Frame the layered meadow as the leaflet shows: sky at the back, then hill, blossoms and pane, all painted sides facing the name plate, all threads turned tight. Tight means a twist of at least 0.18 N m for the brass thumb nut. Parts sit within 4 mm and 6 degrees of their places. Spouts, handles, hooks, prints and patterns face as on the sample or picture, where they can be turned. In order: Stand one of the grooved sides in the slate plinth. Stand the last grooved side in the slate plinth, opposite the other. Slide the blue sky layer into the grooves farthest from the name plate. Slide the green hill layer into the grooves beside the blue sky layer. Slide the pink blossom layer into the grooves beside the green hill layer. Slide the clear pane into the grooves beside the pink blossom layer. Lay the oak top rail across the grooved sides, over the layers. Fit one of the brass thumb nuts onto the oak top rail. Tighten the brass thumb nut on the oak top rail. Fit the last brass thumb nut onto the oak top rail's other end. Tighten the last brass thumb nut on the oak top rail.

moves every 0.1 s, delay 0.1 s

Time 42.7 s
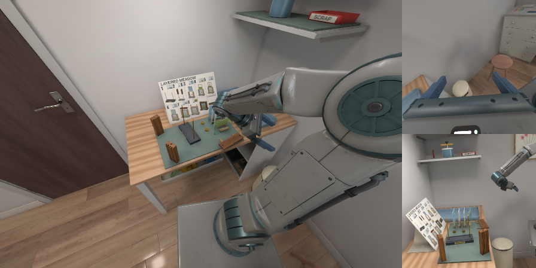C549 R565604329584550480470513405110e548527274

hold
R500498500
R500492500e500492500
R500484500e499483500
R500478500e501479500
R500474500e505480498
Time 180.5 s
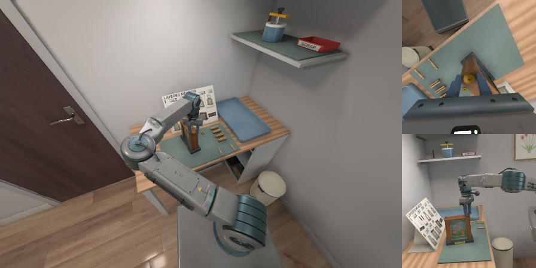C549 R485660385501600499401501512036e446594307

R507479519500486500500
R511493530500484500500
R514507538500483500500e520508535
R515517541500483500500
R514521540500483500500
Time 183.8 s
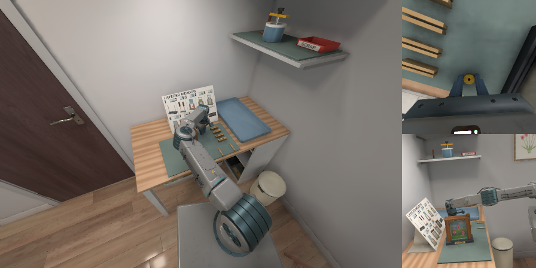C549 R501707426501600499432500427024e476623345

hold
hold
R500489500500497500500
R500477500500494500500
R499464500500490500500
R499456499500487500500
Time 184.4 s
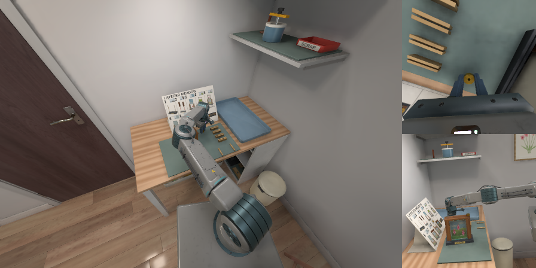C549 R501700426501600499437500422024e475620344

R497450499500485500500
R495450498499484500500
R490452497499484500500e496478494
R486456496500483500500
R482460495500482500500
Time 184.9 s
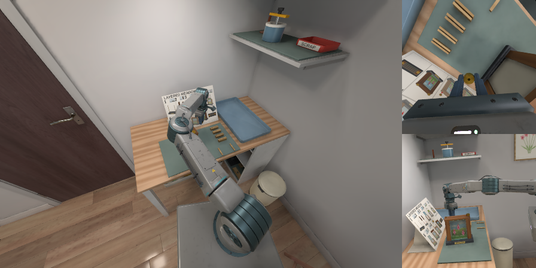C549 R498676425500600499459499409024e473606342

R481464495500483500500
R477469494500483500500
R474473493500483500500
R470477492500482500500
R469480492499482500500
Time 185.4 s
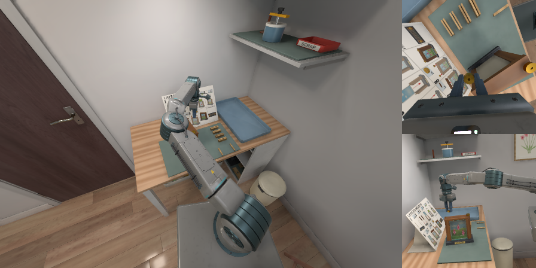C549 R484656422501600499495499400024e469596336

R467483491499483500500
R469487491500485500500
R474491493500488501500
R482494496500492501500
R492499498500496500500
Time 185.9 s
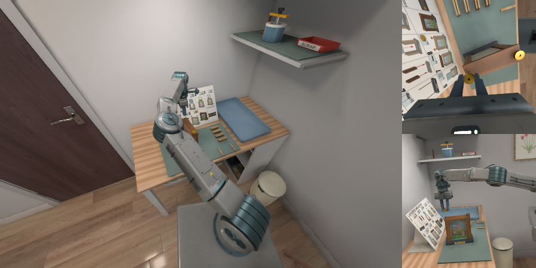C549 R468649418500600499523499403024e465591331

R498503499
hold
hold
hold
hold
R500500500
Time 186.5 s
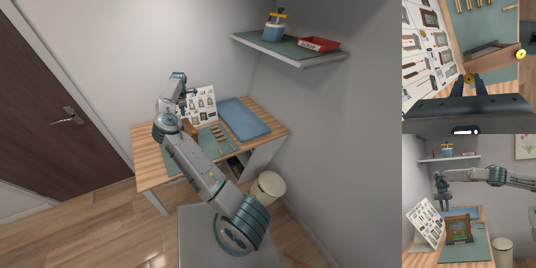C549 R467649418500600499525499403024e464592330

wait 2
R500506500
R501513500
R501516500
R500515500
R500511500
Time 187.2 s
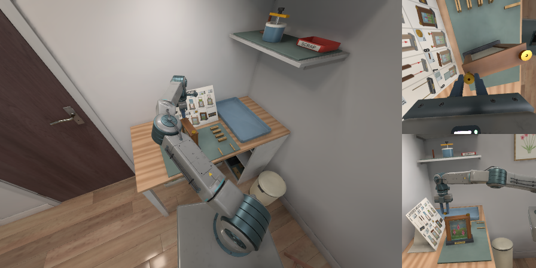C549 R467655418501600499525498403024e463594330

R500507500
R500505500
R500505500
R501503500
hold
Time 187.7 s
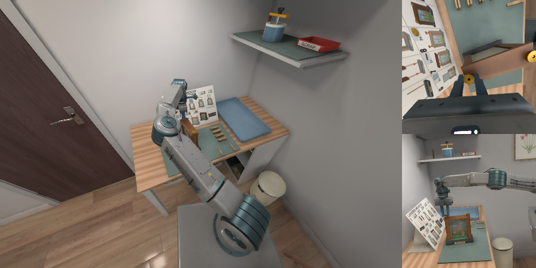C549 R467659418501600499524498403024e463596330

hold
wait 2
R500502500
R500505500
hold
hold
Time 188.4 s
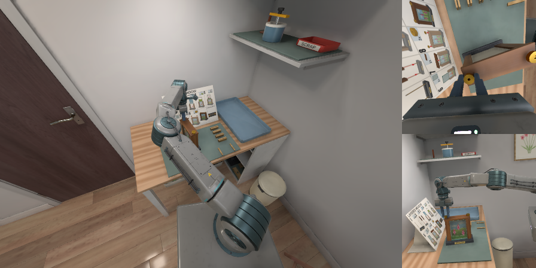C549 R467660418500600499524499403024e462596330

R500501500500523500500
R500501500500546500500
R500500500500554500500
R500500500500555500500e496510498
R501500500500556500500
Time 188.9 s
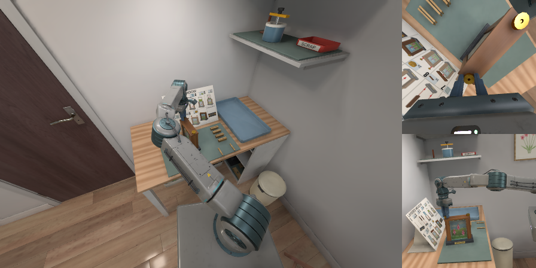C549 R467660418500600499471499404024e462597330

R501500500500555500500
R501500500500555500500
R501500500500552500500
R501500500500533500500
R501500500500512500510
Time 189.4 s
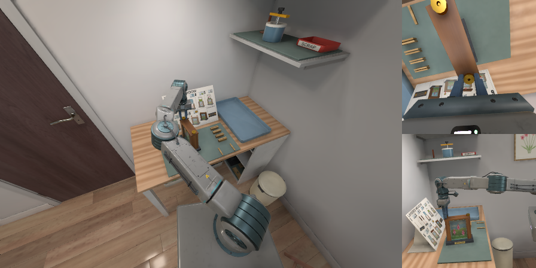C549 R467660418500600499403500475024e461601330

R501500500500502500509
hold
hold
R499500500500495500500
R500500500500476500500
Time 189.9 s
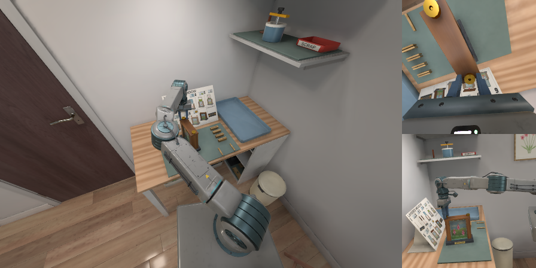C549 R468660418500600499401500485033e460601330

R500500500500456500500
R500500500500447500500
R500499500500445500500
R500500500500445500500e501498500
R501500500500445500500
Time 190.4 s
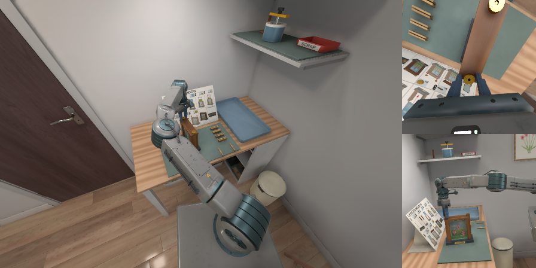C549 R467660418500600499438499421033e461598330

R500500500500444500500
R500499501501444500500
R500500501501445500500
R500500500500445500500
R500499500500445500500
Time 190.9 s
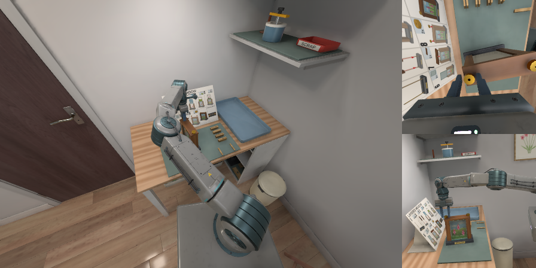C549 R467660418500600499546499411033e462596330

R500499500500445500500
R500500500500445500500e502496500
R500500500500444500500
R499500499500444500500
R500499500500445500500
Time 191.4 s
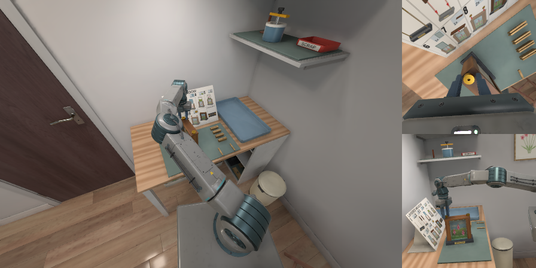C549 R467660418501600498600499496033e464593330

R500500500500445500500
R500500500500445500500
R500500499500445500500
R501500499500445500500
R501500500500444500500e503494500
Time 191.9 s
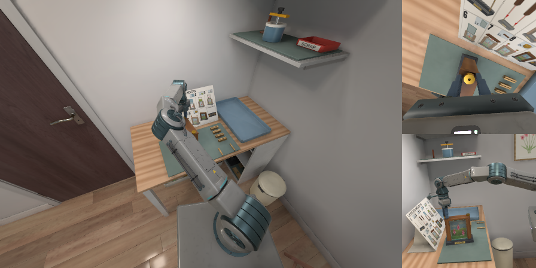C549 R467660418501600499554501584033e466588331

R500500500500448500500
R499500500500468500500
R500499500500489500500
hold
hold
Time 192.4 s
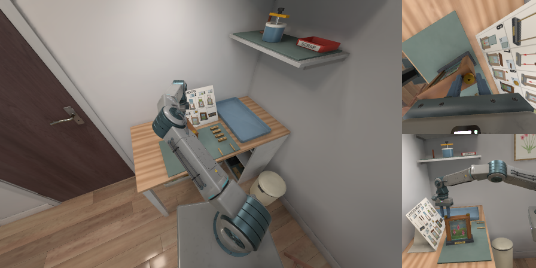C549 R467660418501600499497501600033e468586331

R500500500500500500467
hold
hold
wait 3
R500500500500523500500
R500500500500547500500
